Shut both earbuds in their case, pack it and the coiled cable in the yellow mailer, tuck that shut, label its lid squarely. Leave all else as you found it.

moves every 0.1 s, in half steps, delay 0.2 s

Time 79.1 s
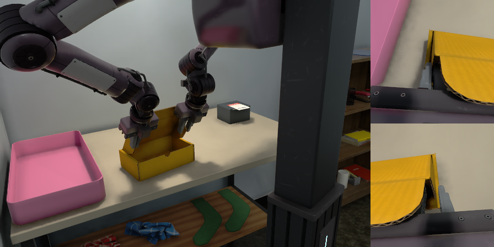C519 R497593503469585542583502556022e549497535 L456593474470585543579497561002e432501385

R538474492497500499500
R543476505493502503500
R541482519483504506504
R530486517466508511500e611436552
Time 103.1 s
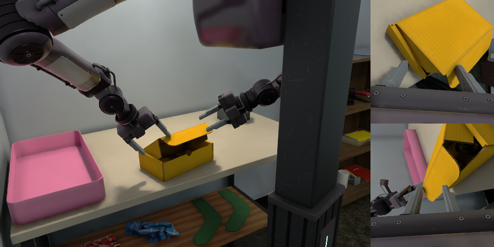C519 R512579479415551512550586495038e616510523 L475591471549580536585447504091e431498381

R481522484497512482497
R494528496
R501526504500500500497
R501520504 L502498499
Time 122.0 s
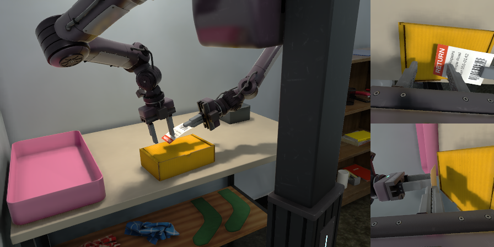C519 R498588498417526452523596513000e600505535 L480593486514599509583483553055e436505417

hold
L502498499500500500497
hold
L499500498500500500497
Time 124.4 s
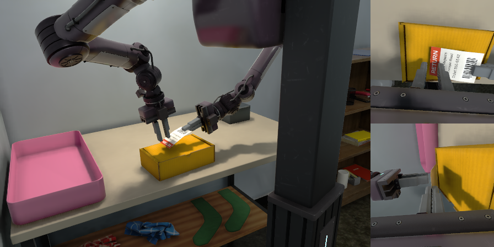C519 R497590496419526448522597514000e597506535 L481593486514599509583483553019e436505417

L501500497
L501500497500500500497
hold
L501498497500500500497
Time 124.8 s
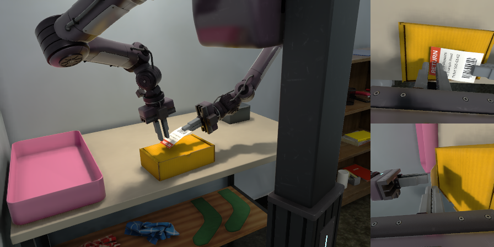C519 R497590496419526448522597514000e597506535 L481593486514599509583483553013e436505417

hold
R499500498 L499500498502500499497
R501510497 L504506499
R500522496500502500500 L509512501500502500500
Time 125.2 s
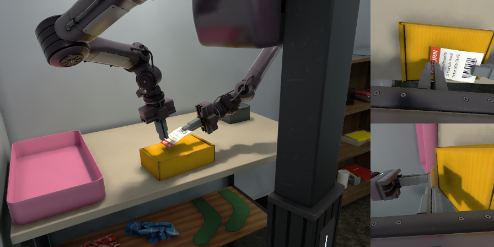C519 R497590496419526448522597514000e597506535 L481593486514599509583483553005e436505417

R502526495 L510516505
R505526496500502500500 L510518505
R504522499501502502500 L511516502
R504520499 L509516501
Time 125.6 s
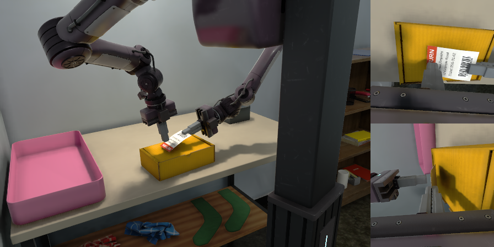C519 R497594496418526449522597513000e596509534 L482595487515598509584483552000e437506418

R503516501 L506522500500502500500
R504516500 L502526499
L501524497
R501502497 L501518497
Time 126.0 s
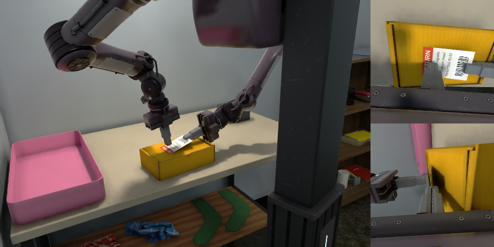C519 R498599496417525450521597513000e595512531 L484600488515599509584483551000e439508419

L501512497
L499508496
hold
L499506496
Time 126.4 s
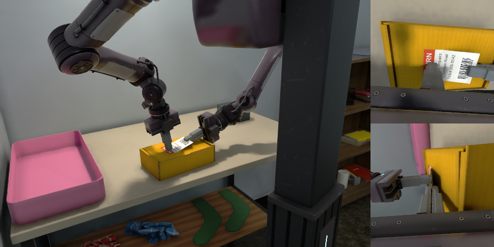C519 R498601497417525450521597513000e595513531 L484604488515598509584483551000e440510420

hold
hold
R499498498499500498509
hold
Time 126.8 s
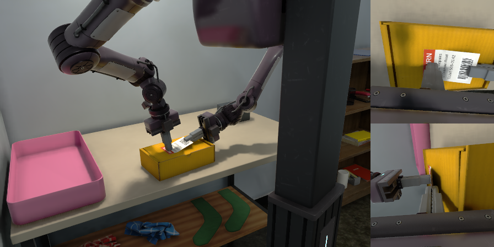C519 R498601496417525450521597514000e595513531 L484604488515598509584483551000e440510420

hold
hold
hold
hold
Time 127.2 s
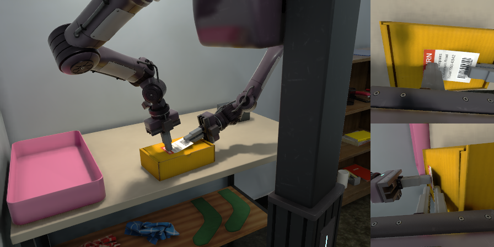C519 R498601496417526450522597513009e595513531 L484604488515598509584483551000e440510420

hold
hold
hold
hold
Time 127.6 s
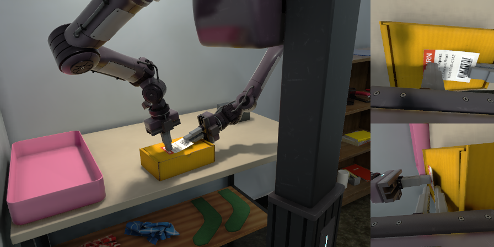C519 R498601496417526450522597513009e595513531 L484604488515598509584483551000e440510420

R504498500
R518496508
R532494516 L499506496
R536490521
R541482525499498498516
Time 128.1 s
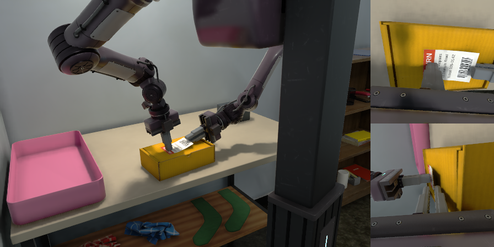C519 R501600498417526450522597513009e596512531 L484604488515598509584482551000e440510420

R555472533
R557470532500500500500 L499502496
R543476524 L501492497
R526484514 L513484506
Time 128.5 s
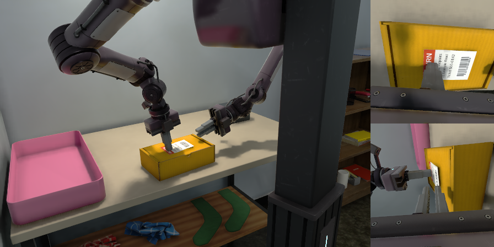C519 R512596505418527449523596513017e603506533 L484604488515598509584483551000e440510420

L535484519
R501498497 L543492523
L527508516
L510516505
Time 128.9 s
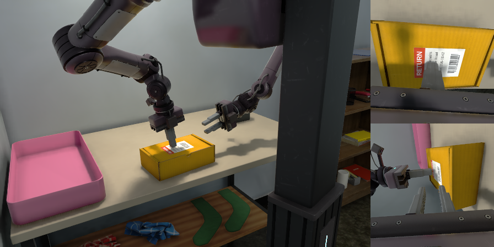C519 R516593507418526449523596513025e608502534 L489601491515598509584482551000e442510423

L503516497
L500510496
hold
L500502494
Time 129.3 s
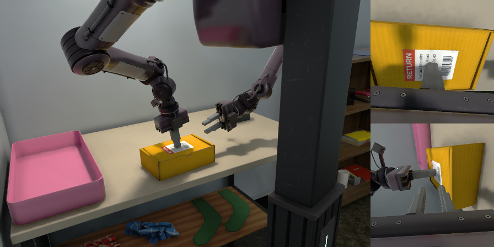C519 R516593507418526449523597513025e608502534 L492604493515598509584483551000e444511426

L500492496
L511484502
L534480517
L543490524
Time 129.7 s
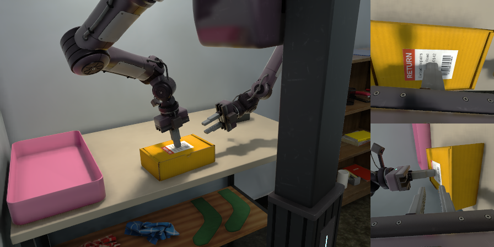C519 R516593508418526449523597513025e607502534 L492603493515599509584483551000e444511426

L530508517
L512520504
L501518497
R499498496 L499510496
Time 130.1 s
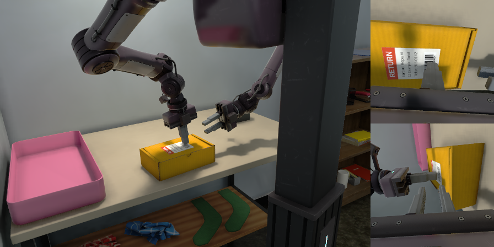C519 R517593508418526449523597513025e608502534 L499603497515599509584483551000e448512431

hold
hold
hold
hold
L499492496
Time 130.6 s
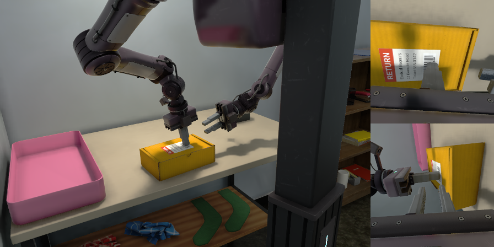C519 R516593508418526449523597513025e608502534 L499604497515598509584483551000e449513431

L498476494
L494458489
L488448474500500500540
L481440454
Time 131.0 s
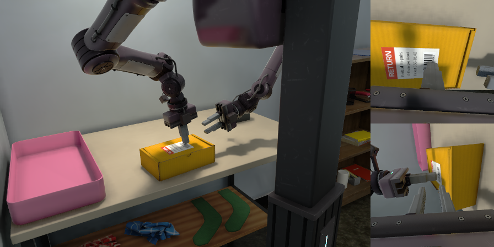C519 R516593508418526449523597513025e608502534 L499600497515599509584483551000e448512431

L472438436
L469440435e455466453
L474448441e457454465
L482462458e465452481
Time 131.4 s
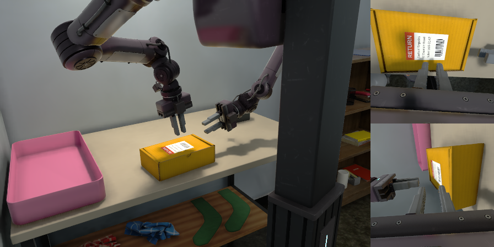C519 R516593508418526449523597513025e608502534 L494587486515598509584483551022e441508423

L488476473e476460492
L495490487e489478498
hold
L501498497
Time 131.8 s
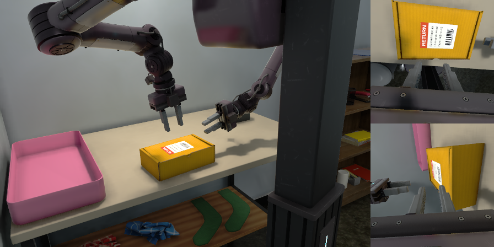C519 R516593508418526449523597513025e608502534 L490580478515599509584483551040e433498418

L500498496
hold
hold
hold
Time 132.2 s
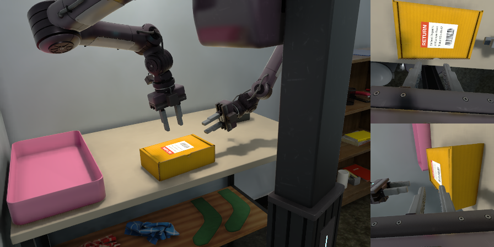C519 R516593508418526449523597513025e608502534 L490580478515599509584483551040e432497418

hold
hold
hold
hold
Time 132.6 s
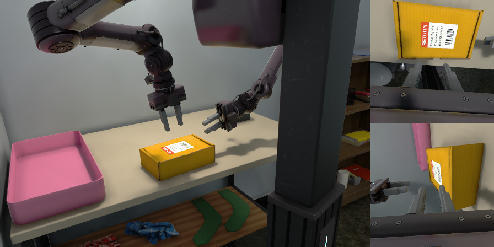C519 R516593508418526449523597513025e608502534 L490580478515599509584483551040e432497418

hold
hold
hold
hold
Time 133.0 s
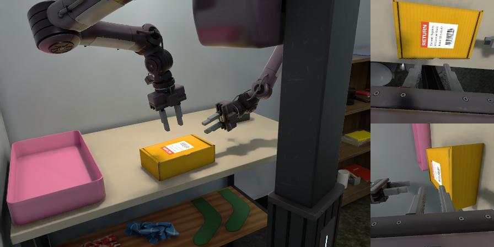C519 R516593508418526449523597513025e608502534 L490580478515599509584483551040e432498418

done
